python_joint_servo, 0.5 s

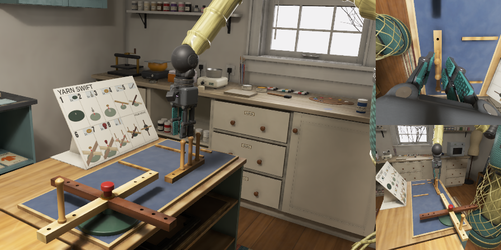R joints 122 33 26 110 -71 -42 -4, 688 -233 169, 0 -1 -100, 83 -55 0, 29. Torso joints 845. Base. Camera 376 867 525, 25 -93 -28, -96 -27 4
arm.servo_j([2.135, 0.568, 0.459, 1.912, -1.235, -0.729, -0.069])
arm.gripper.move(0.029)
torso.move(0.845)
base.move(0.000, 0.000, 0.000)

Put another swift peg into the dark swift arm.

arm.servo_j([2.139, 0.575, 0.454, 1.919, -1.239, -0.725, -0.069])
